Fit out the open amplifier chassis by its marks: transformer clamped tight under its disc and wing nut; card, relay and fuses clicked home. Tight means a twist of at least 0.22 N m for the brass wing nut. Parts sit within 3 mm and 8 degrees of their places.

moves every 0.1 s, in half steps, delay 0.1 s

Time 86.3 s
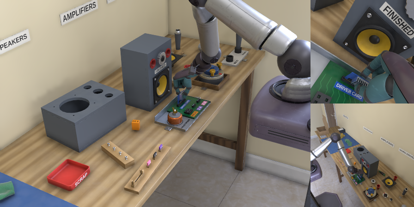C531 R516713621499600500415499552000t516537624i516557625m507545563r490543556l478541551e529588563

R501500502500500500500
R500498500499500498500
hold
hold
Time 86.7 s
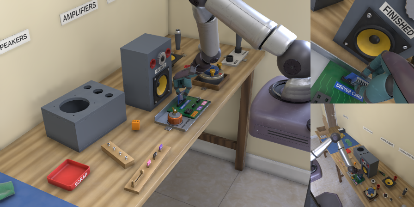C531 R516712621499600500415499552000t515537624i516556625m507545562r490543556l478541551e529588563

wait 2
R502498499
R500494500t503526489i505475488
R500492500t501509497i502491497
Rt500499500i500501500
Rt500497500i500503500
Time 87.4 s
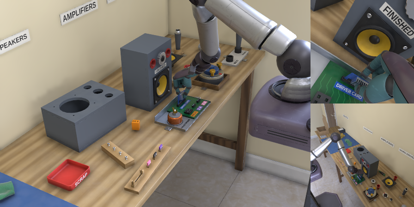C531 R516712621500600499415500552000t515536624i516557625m507545562r490543556l478541551e529588563

R502492499t500496500i499505500
R502482499t500492500i499509500m500499505r500498504l500499502
R502466499t500494500i499506500m500499504r500499503l501498505
R498444490500508500500t500492500i499509500m500499508r500498507
